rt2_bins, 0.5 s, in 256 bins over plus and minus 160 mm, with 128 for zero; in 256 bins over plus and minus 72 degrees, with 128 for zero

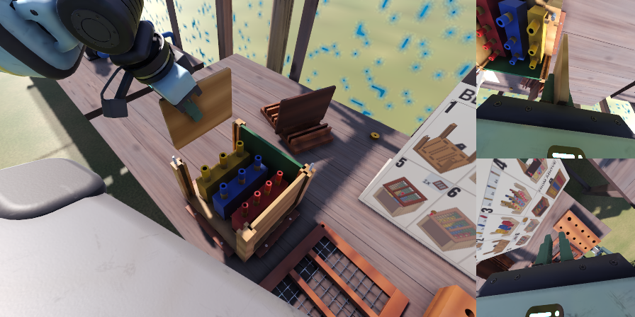R 440 -366 302, 0 0 -100, -86 -51 0, 14. L 435 272 211, 37 -11 -92, 30 96 0, 8. Base. Head 29 52. Camera 189 36 480, 55 30 -78, 48 -88 0

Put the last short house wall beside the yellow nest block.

0 128 128 128 128 128 128 222 118 113 131 128 128 128 254 128 128 128 128 128
